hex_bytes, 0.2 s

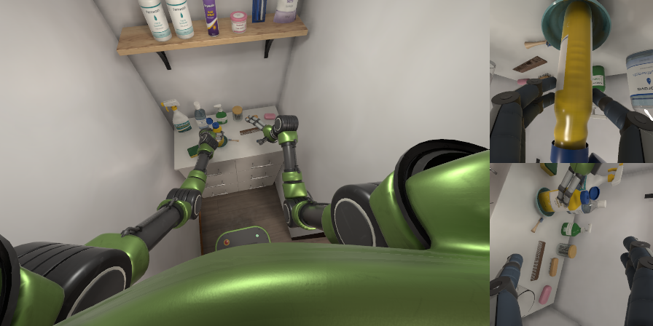R 50 692 544, -65 50 57, -38 -86 33, 126, tips 0 -75 146, 12 74 146, -12 74 147. L -174 828 636, 31 67 68, -91 -1 42, 40, tips 0 31 145, 12 -26 147, -12 -26 147. Camera 962, 0 89 45, 100 0 0

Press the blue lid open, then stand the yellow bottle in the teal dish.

7FC7FF8048008008000008008008008008008008008008008017FB7C6800800800A348008298028007CF8038007CF803
